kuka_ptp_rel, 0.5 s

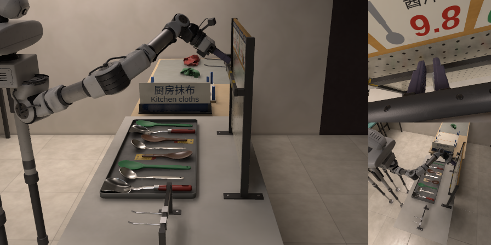R joints 24 109 -72 76 -119 80 54, 942 161 387, 81 0 -59, 0 -100 0, 14. Torso joints 620. Base. Camera 841 -1394 686, -4 94 -34, 100 4 -1

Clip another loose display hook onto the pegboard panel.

PTP_REL {A1 2.36, A2 2.78, A3 3.25, A4 -0.22, A5 3.21, A6 2.05, A7 -2.69}
GRIP(26.3)
